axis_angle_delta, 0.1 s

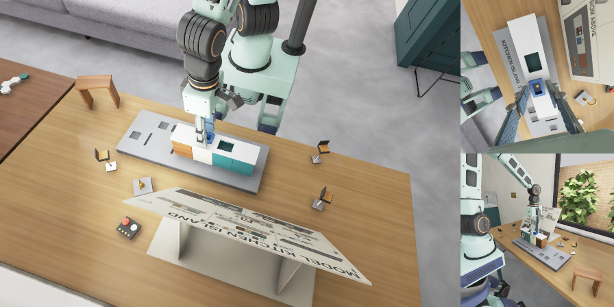R 385 -32 135, 0 0 -100, 100 -2 0, 44. Base. Camera 760 115 679, -52 -10 -85, -29 96 6

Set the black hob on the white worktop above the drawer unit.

position: 0.2 -0.2 1.1
base: 0.0 0.0 0.0
